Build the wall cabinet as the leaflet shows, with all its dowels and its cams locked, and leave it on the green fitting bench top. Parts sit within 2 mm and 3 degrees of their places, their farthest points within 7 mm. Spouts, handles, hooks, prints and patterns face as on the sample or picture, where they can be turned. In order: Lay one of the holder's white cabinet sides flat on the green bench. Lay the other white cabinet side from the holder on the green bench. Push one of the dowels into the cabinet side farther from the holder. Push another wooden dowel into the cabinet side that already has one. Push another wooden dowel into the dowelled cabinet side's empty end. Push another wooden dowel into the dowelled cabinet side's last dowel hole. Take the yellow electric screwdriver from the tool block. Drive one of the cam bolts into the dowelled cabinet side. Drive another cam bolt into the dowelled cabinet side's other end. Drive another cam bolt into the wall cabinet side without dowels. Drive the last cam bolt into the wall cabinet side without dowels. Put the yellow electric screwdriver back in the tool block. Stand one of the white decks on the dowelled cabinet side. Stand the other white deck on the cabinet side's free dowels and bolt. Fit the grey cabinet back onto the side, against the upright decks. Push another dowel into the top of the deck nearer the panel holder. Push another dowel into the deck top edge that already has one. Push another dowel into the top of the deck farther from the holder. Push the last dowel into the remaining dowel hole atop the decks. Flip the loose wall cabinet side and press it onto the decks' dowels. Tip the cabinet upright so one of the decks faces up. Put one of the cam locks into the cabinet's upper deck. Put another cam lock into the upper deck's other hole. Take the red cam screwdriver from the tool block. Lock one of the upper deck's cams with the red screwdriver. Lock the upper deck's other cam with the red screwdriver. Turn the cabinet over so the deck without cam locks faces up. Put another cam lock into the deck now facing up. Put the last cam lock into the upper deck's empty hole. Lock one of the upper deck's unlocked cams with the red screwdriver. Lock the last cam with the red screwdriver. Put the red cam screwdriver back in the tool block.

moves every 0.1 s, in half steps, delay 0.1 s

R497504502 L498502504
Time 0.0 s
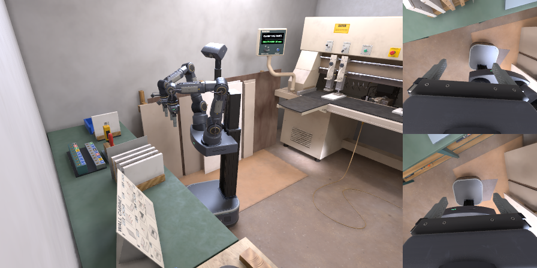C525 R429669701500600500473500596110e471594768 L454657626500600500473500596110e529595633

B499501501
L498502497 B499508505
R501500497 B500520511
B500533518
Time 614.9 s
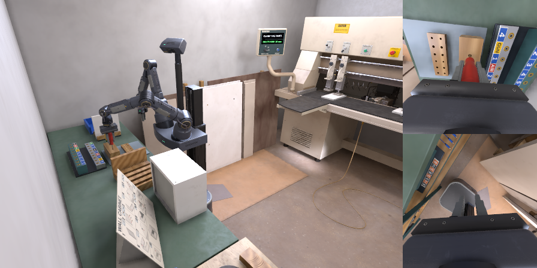C525 R365715782500600501518499598024e398586775 L339698637500600500417500444027e415614633

L502510503
hold
hold
hold
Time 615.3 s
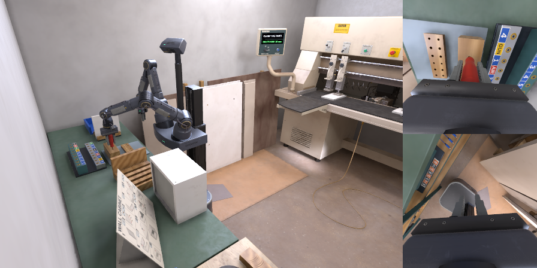C525 R365715782500600501518499598024e398586775 L339701637500600500417500444041e414615632

hold
hold
hold
L501484506
L501464506
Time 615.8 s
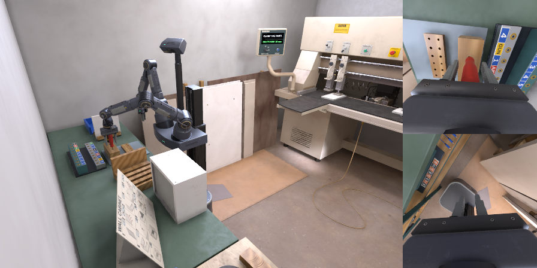C525 R365715782500600501518499598024e398586775 L339701637500600500417500444054e414615633

L503438505
L503424505
L500416504e497506495
L502420503
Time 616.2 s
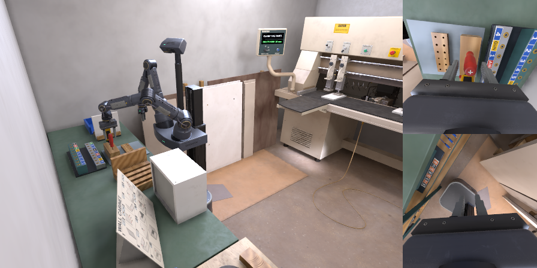C525 R365715782500600501518499598024e398586775 L339687637500600500417499444054e417611634

L502440503
L501458506
L501480506
hold
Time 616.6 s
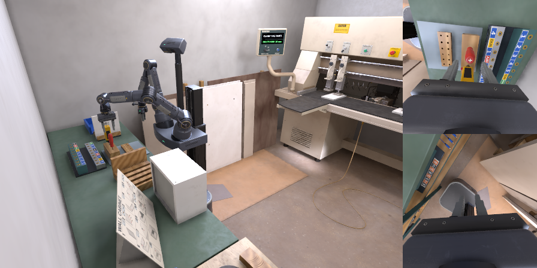C525 R365715782500600501518499598024e398586775 L339675637500600500417499444054e419608635

hold
hold
hold
hold
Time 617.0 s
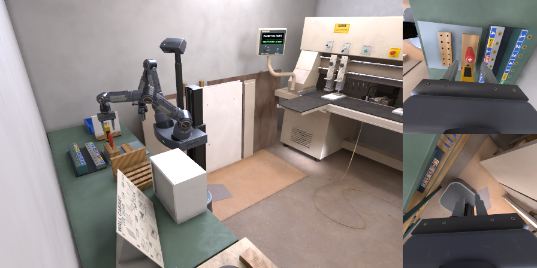C525 R365715782500600501518499598024e398586775 L339674637500600500417500444054e419608636

hold
hold
hold
hold
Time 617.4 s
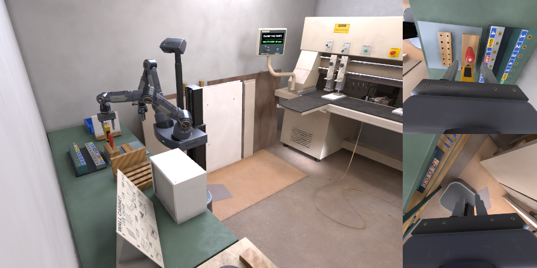C525 R365715782500600501518499598024e398586775 L339674637500600500417500444054e419608636

done
